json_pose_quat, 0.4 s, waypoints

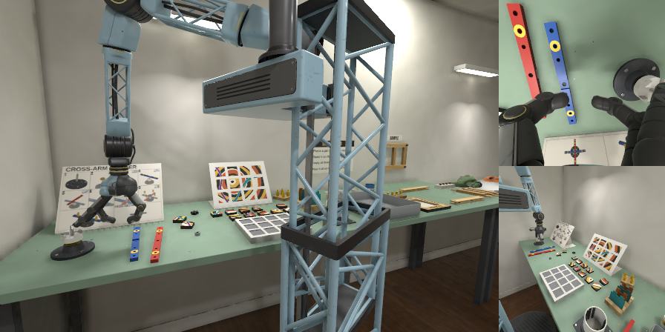R 560 348 87, 1 3 -100, 49 87 3, 37, tips 0 -34 161, 30 124 157, 0 26 159, -30 119 162. Base. Camera -340 553 392, 72 -68 -12, -69 -73 0
{"arm": {"position": [0.560, 0.348, 0.087], "rotation": [0.001, -0.253, -0.967, -0.017], "gripper": 0.037, "thumb": [0.000, -0.034, 0.161], "index": [0.030, 0.124, 0.157], "middle": [0.000, 0.026, 0.159], "ring": [-0.030, 0.119, 0.162]}, "base": [0.000, 0.000, 0.000]}

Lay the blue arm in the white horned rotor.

{"arm": {"position": [0.548, 0.308, 0.037], "rotation": [-0.003, -0.168, -0.986, -0.012], "gripper": 0.033, "thumb": [0.000, -0.029, 0.158], "index": [0.030, 0.125, 0.156], "middle": [0.000, 0.027, 0.160], "ring": [-0.030, 0.123, 0.158]}}
